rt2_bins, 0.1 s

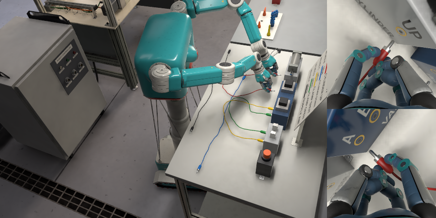R 557 36 69, 47 -20 -86, -80 33 -51, 0, tips 0 16 97, 15 0 127, 0 -16 73, -6 0 122. L 593 162 68, 50 -12 -86, 83 -21 51, 0, tips 0 -16 97, 12 0 125, 0 16 74, -11 0 125. Base. Camera 403 -1278 1437, -24 62 -75, 97 18 -16

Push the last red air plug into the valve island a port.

0 131 127 128 128 128 128 255 128 128 128 128 128 128 128 128 128 128 128 128 131 127 128 129 128 128 255 128 128 128 128 128 128 128 128 128 128 128 128 128 128 128
